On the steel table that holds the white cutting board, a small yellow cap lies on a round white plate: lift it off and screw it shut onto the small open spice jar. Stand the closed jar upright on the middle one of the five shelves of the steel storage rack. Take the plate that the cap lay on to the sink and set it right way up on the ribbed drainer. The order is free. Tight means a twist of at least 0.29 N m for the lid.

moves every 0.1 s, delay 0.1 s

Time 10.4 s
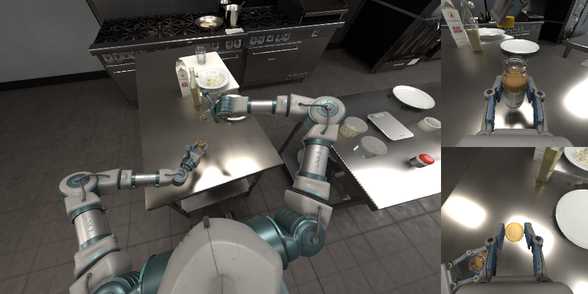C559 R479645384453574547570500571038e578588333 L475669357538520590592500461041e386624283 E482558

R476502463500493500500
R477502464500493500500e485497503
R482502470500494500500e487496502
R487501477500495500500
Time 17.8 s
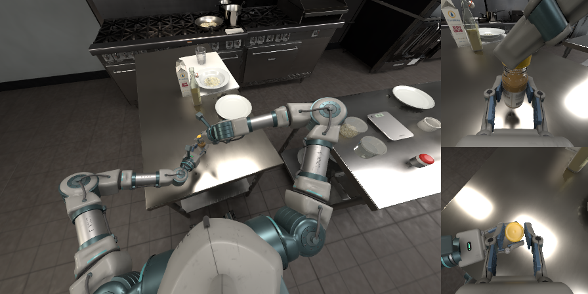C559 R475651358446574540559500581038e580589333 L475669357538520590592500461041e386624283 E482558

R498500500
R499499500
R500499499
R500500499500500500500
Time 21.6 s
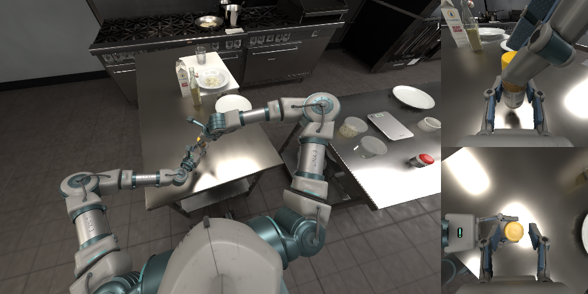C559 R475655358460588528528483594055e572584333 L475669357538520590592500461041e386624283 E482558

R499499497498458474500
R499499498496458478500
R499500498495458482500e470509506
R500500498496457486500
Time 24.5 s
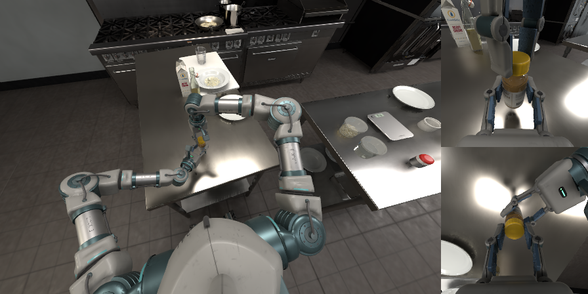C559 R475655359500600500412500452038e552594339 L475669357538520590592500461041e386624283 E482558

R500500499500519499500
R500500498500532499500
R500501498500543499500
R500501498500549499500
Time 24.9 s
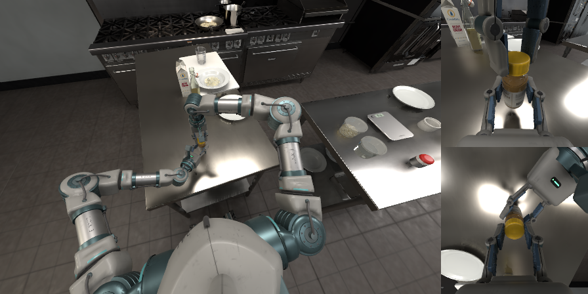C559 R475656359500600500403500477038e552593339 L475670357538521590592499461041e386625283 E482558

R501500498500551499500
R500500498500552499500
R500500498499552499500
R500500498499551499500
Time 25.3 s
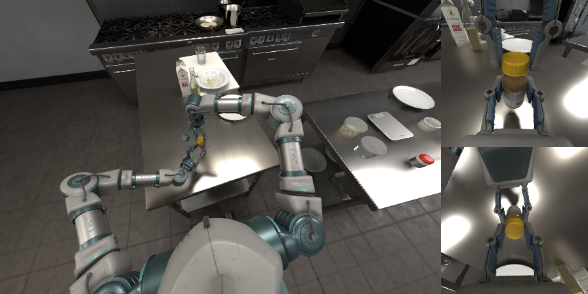C559 R475656359500600500414500551038e551591338 L475670357538521590592499461041e386624283 E482558

R500501498499551499500
R500501498499552499500
R500500498499552500500
R500500498499552500500
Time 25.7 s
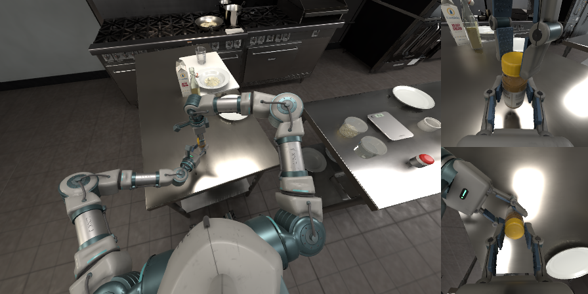C559 R475656359500600501474499597038e550588337 L475670357538522590592499461041e386624283 E482558

R500500498499551500500
R500500498498551500500
R499501498498552500500
R499501498499552500500
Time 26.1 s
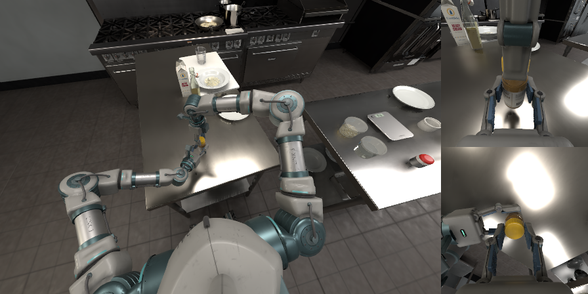C559 R475656359500600501550499587038e549584335 L475670357538522590592500461041e386624283 E482558

R499500498499551500500
R500500498499551500500
R500500498499552501500
R499501498499552501500
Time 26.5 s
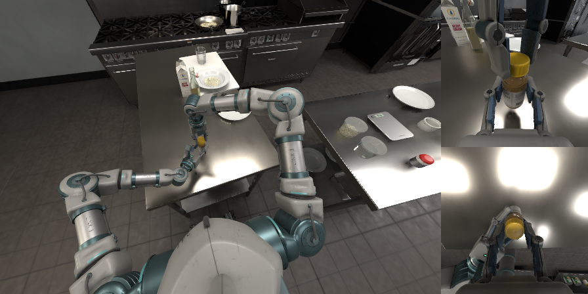C559 R475656359501600500596499527038e547580333 L475670357538522590592500461041e386624283 E482558

R499501498500548500500
R499500498500541501500
R499500498500532501500
R500500499500523501500
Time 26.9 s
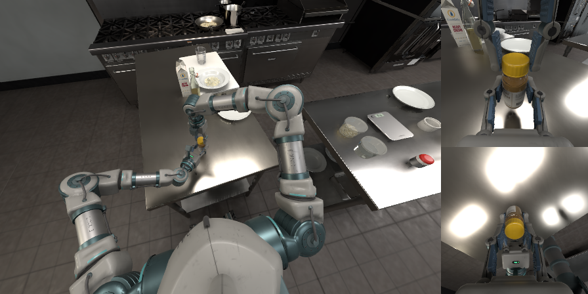C559 R475656359501600500590499457038e545576331 L475670357538521590592500461041e386624283 E482558

R500501499500518501500
R500501499500516501500
R499500498500516501500
R499500498500516501500
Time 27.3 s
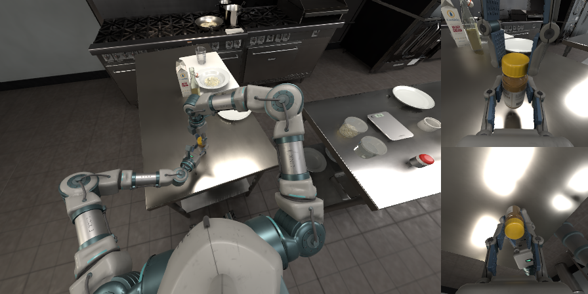C559 R475656359501600500573499432038e544574330 L475670357538521590592500461041e386624283 E482558

R499500498500514501500
R499500499500510501500
R499500499500508501500
R501499499500500500500 L501498499500500500500
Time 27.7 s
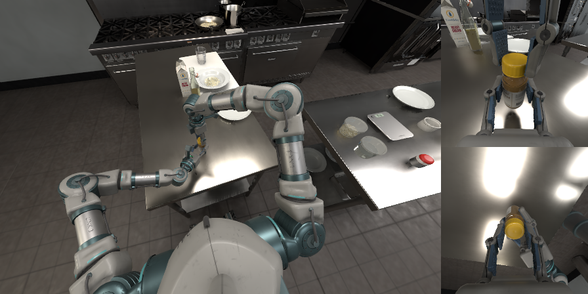C559 R475656359501600499560499420038e543573329 L475670357539521590592500460041e386624283 E482558

hold
hold
hold
hold
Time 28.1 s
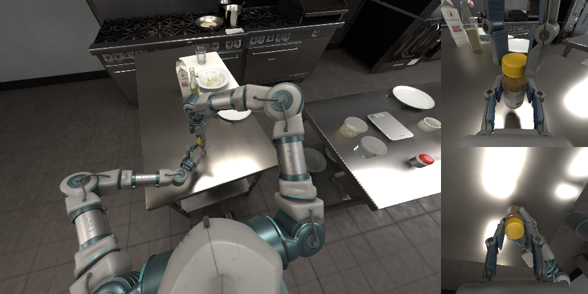C559 R475656359501600499559499419038e543573329 L475670357538521590592500461041e386624283 E482558

R500499499500502500500
R500499499500506500500e500505503
L500498499
hold
hold
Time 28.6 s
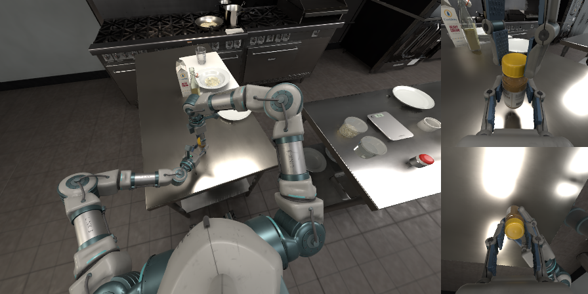C559 R475656359502600499556498417038e543574329 L475670357540521589591500459041e386624283 E482558

R501498499501505500500e500504502
R501498499501508500500
R500499499500507500500
hold
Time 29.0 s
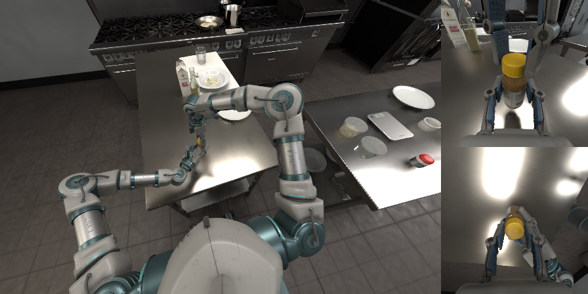C559 R476656359502600499552499415038e544574329 L475669357541520589591500459041e386624282 E482558

hold
hold
R501498499500502501516
hold
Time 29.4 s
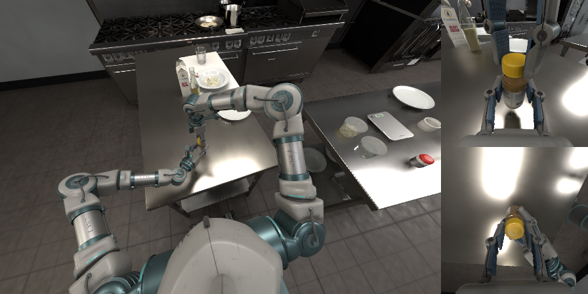C559 R475656359502600499550499414038e543574329 L475669357540521589591500459041e385624282 E482558

hold
hold
R501491499
R501478498
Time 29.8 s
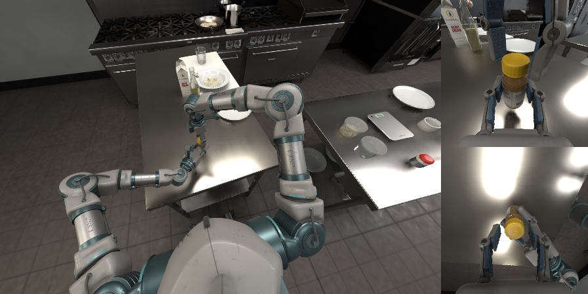C559 R475656359501600499549499413054e544574329 L475669357539521590592500460041e386624283 E482558

R506472502502499501500
R515475508505498503500
R528486517507497506497e538503503
R541500526510496509500e556514507
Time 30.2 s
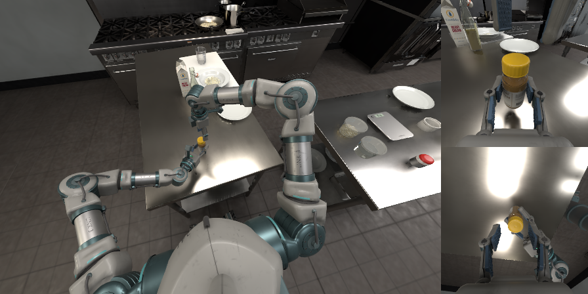C559 R480646362497600504551505414054e549570327 L475669357539521590592500460041e386624283 E482558

R549509531512495511496e565523506
R550511532513495512500e566527501
R549510531514495511500e564534498 L494496498500498500500
R549510531514495511500e561537493 L481492495500496500500
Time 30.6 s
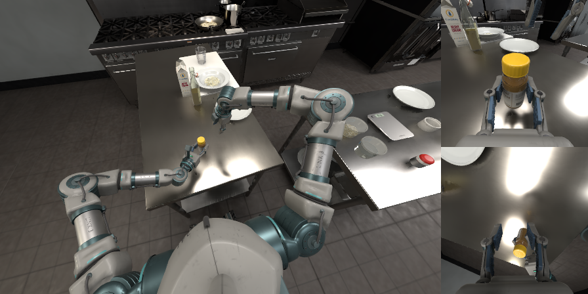C559 R499650375480596520554528421048e576578329 L475669357539521590592500460041e386624283 E482558

R548510531513495511495 L468489493501494500500
R547510530513494511500 L459486492501492500500
R546510529514494511500 L454484491500491500500
R547509529514495511500e539541480 L453484490500491500500
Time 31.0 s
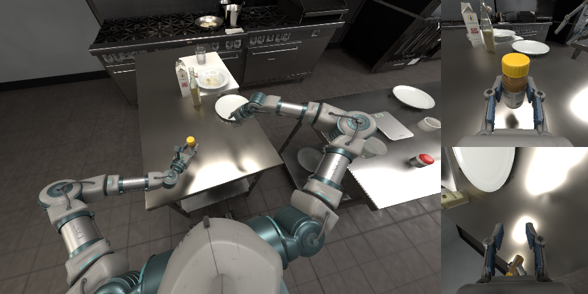C559 R520656389462585536554552434043e601594323 L460665354529521593595500470041e378622275 E482558

R547509530513495511495e532538480 L454484490500490500500
R548510530513495512500e524531482 L453484491500490500500
R546509530514495512500e517524485 L453485492500490500500
R546509530514495511500 L453485491501490500500
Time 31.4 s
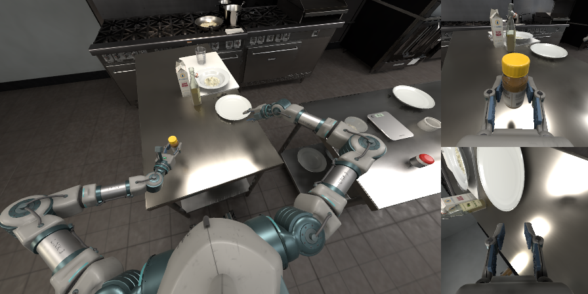C559 R541661402445569547548572450038e616609314 L440659351516521596599500484041e368617262 E482558

R545509529513494511496 L453484491501491500500e485490469
R543512528513494511500 L453484491500491500500
R532517524512496509497 L455485491500491500500
R513524518508498506500 L456486491500491500500
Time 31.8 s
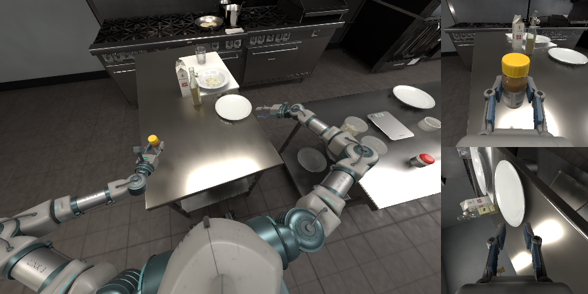C559 R561666416431550553538587468032e619620311 L419652347502521598600501497041e361612247 E482558

R498526511 L462488492500492500500
R492523506 L471490494501494500500
R492515503501501500500 L482493496501496500500
hold
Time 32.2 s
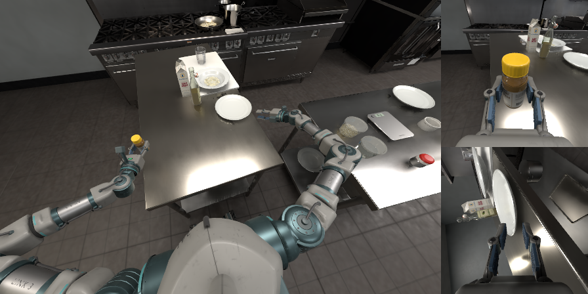C559 R561677421429545554536589472031e615628316 L405648345492521598600501508041e358612235 E482558

hold
R499498498
hold
hold
hold
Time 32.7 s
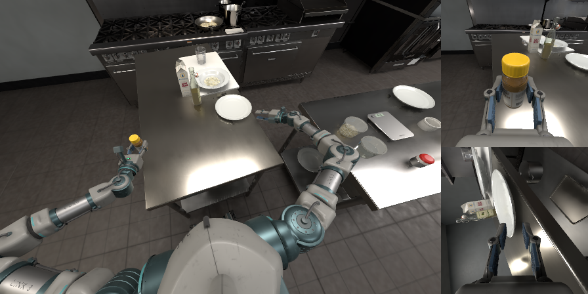C559 R561678421429545554535589472031e614629317 L404648345491520598600501509041e358612234 E482558

R498497498
hold
hold
hold
R491503503500499500496
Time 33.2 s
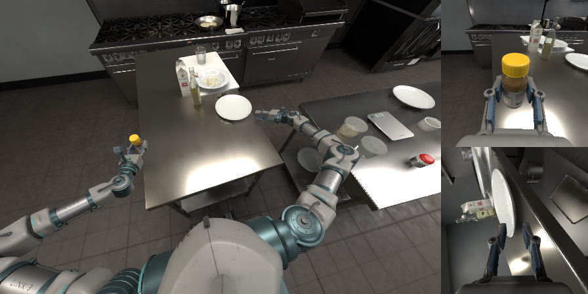C559 R560678421429545554536589472031e614629317 L404648345491520598600501509041e358612234 E482558

R483508507500498500495
R479509509
R481507509
R484504509 L499498498
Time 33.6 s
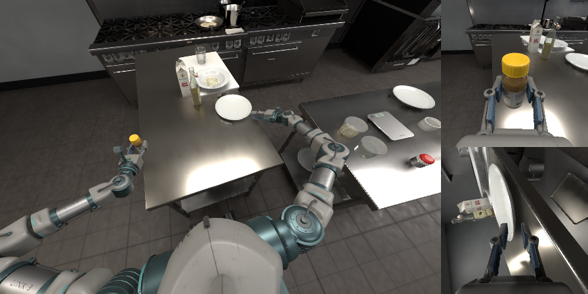C559 R554682425428545553536589473026e609631321 L404648344491520598600501509041e358612234 E482558

R486502508
R487501507
R487501507500499499500
R487501508
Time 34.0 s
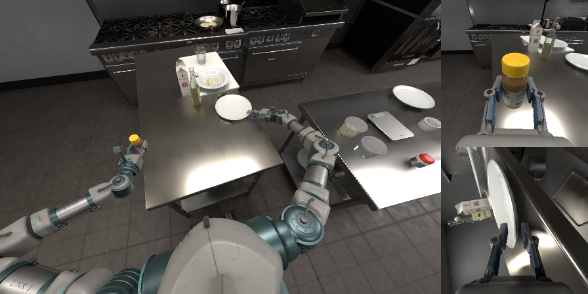C559 R548684429428545553536589473026e603633325 L404648344491520598600501509041e358612234 E482558

R488500507
R493499503
hold
hold
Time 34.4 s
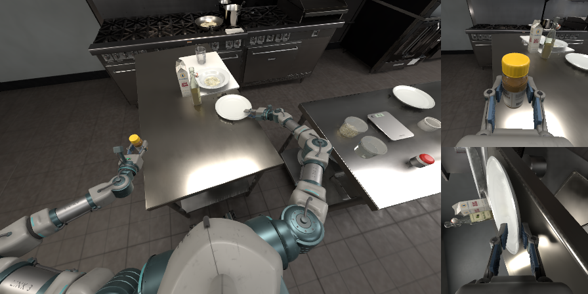C559 R544685432428546552537589473026e598635328 L404648344491520598600501509041e359612234 E482558

R499498499500501501474
hold
R499497499501500500500
hold
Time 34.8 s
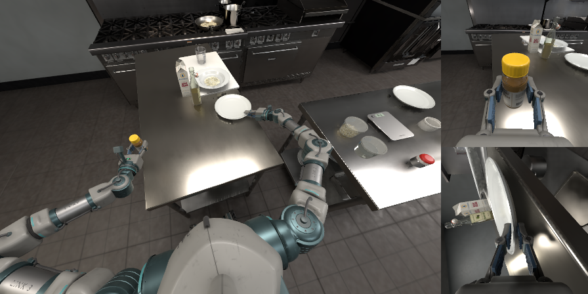C559 R544685431428546553537589473010e598635328 L404648344491520598600501509041e358612233 E482558

hold
hold
hold
hold
